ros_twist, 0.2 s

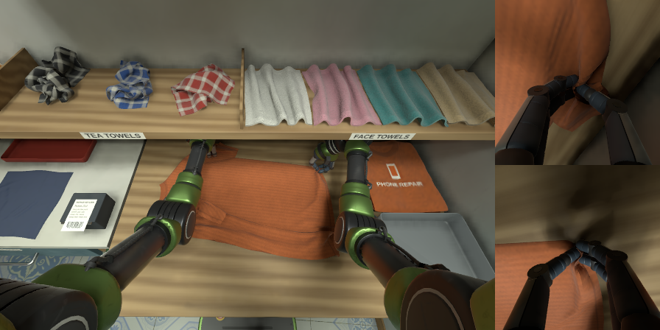R 647 -299 18, 6 -1 -100, -12 -99 0, 0, tips 0 -5 145, 12 6 147, -12 8 145. L 733 159 19, 2 0 -100, 97 26 2, 0, tips 0 6 146, 12 -6 147, -12 -8 147. Base. Head 0 54. Camera 107 -1 802, 58 0 -82, 0 -100 0

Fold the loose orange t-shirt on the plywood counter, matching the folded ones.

right_twist: {linear: {x: -0.012, y: 0.002, z: 0.029}, angular: {x: -0.06, y: -0.44, z: -0.04}}
right_gripper: {position: 0.000}
right_thumb: {thumb_x: 0.000, thumb_y: 0.000, thumb_z: 0.000}
right_index: {index_x: 0.000, index_y: 0.000, index_z: 0.000}
right_middle: {middle_x: 0.000, middle_y: 0.000, middle_z: 0.000}
left_twist: {linear: {x: -0.012, y: 0.002, z: 0.032}, angular: {x: -0.05, y: -0.35, z: 0.00}}
left_gripper: {position: 0.000}
left_thumb: {thumb_x: 0.000, thumb_y: 0.000, thumb_z: 0.000}
left_index: {index_x: 0.000, index_y: 0.000, index_z: 0.000}
left_middle: {middle_x: 0.000, middle_y: 0.000, middle_z: 0.000}
cmd_vel: {linear: {x: 0.000, y: 0.000}, angular: {z: 0.00}}
head: {pan: 0.00, tilt: 0.00}
